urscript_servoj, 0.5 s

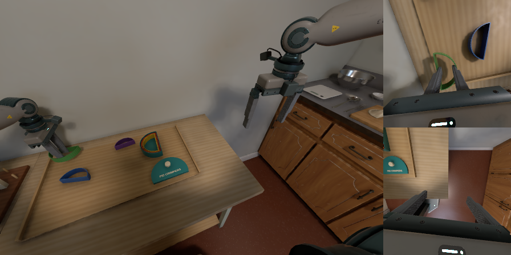R joints -20 133 22 121 -56 68 -140, 466 -360 282, 0 0 -100, 0 -100 0, 128. L joints 86 52 -92 73 -91 84 -65, 686 473 62, 0 0 -100, -100 -7 0, 33. Torso joints 726. Base. Camera 138 -18 600, 73 -17 -66, -23 -97 0
servoj([-0.3503, 2.3166, 0.3878, 2.1129, -0.9789, 1.1821, -2.4380]) # right
rq_move(0) # right
servoj([1.4973, 0.9153, -1.6075, 1.2686, -1.5844, 1.4613, -1.1413]) # left
rq_move(189) # left
set_torso([0.726])
set_base([0.000, 0.000, 0.0000])

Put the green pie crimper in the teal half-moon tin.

servoj([-0.3473, 2.3173, 0.3897, 2.1098, -0.9748, 1.1869, -2.4406]) # right
servoj([1.5636, 0.8090, -1.6452, 1.4231, -1.5630, 1.4900, -1.3113]) # left
rq_move(180) # left
set_torso([0.724])
set_base([0.000, 0.000, -0.0003])
